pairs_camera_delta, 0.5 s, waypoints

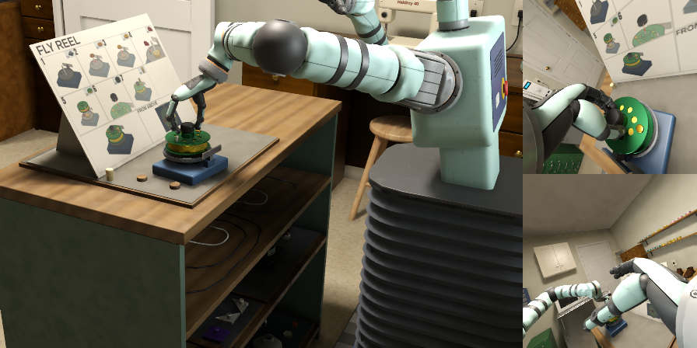R 155 -412 1623, -9 52 -85, -90 -40 -15, 81, tips 13 -10 103, 18 89 104, 3 90 105. L -156 -101 1430, -3 91 42, 91 -15 40, 32, tips 12 -17 105, 20 -62 106, 6 -62 105. Camera 601, 3 -92 -40

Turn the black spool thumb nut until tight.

R: position x=+0 y=+0 z=+0 rotation rx=+0.0 ry=+0.0 rz=+0.1 | L: position x=+1 y=+0 z=+1 rotation rx=+0.0 ry=-38.2 rz=-17.5 grip=-2 thumb thumb_x=+0 thumb_y=-2 thumb_z=+0 index index_x=+0 index_y=+2 index_z=+0 middle middle_x=+0 middle_y=+1 middle_z=+0
